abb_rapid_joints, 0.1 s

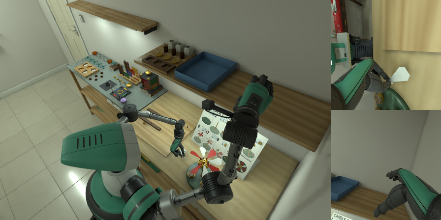R joints 123 32 -10 72 53 -100 21, 465 -302 711, 63 44 -64, 73 -5 68, 96, tips 15 -12 123, 21 106 124, 4 106 125, -13 107 122, -28 104 102. L joints 94 28 -93 92 115 -84 -161, 432 -13 49, 9 -61 -79, 82 -41 40, 0, tips 15 -37 125, 17 -51 125, 6 -44 67, -10 -41 59, -22 -40 54. Torso joints 225. Base. Camera -23 -514 1133, 43 58 -70, 75 -66 -9
T_ROB_R: MoveAbsJ [122.7,32.4,-10.2,72.1,52.9,-99.7,20.6], vmax, fine, tool0;
T_ROB_R: g_MoveTo 96.0;
T_ROB_R: Set_thumb [15.0,-12.0,123.1];
T_ROB_R: Set_index [21.1,105.7,124.2];
T_ROB_R: Set_middle [4.0,106.4,125.3];
T_ROB_R: Set_ring [-12.5,106.7,121.6];
T_ROB_R: Set_little [-28.2,104.4,102.2];
T_ROB_L: MoveAbsJ [94.3,28.3,-92.7,92.2,115.4,-84.2,-160.7], vmax, fine, tool0;
T_ROB_L: g_MoveTo 0.0;
T_ROB_L: Set_thumb [14.8,-36.5,124.9];
T_ROB_L: Set_index [16.7,-50.9,125.4];
T_ROB_L: Set_middle [6.3,-43.8,67.0];
T_ROB_L: Set_ring [-9.6,-41.0,59.1];
T_ROB_L: Set_little [-21.7,-40.5,53.5];
Set_torso [225.0];
Set_base [0.0,0.0,0.0];

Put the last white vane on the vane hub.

T_ROB_R: MoveAbsJ [122.6,32.5,-10.1,72.1,52.9,-99.7,20.6], vmax, fine, tool0;
T_ROB_R: Set_index [21.1,105.6,124.3];
T_ROB_R: Set_middle [3.9,106.3,125.3];
T_ROB_R: Set_ring [-12.6,106.7,121.6];
T_ROB_L: MoveAbsJ [98.8,26.8,-92.7,94.1,118.8,-83.5,-146.8], vmax, fine, tool0;
T_ROB_L: Set_thumb [15.6,-44.6,122.6];
T_ROB_L: Set_index [17.1,-46.3,124.0];
T_ROB_L: Set_middle [6.3,-43.8,66.7];
T_ROB_L: Set_ring [-9.6,-40.7,59.6];
T_ROB_L: Set_little [-21.5,-40.6,53.3];
Set_base [0.1,0.1,0.0];
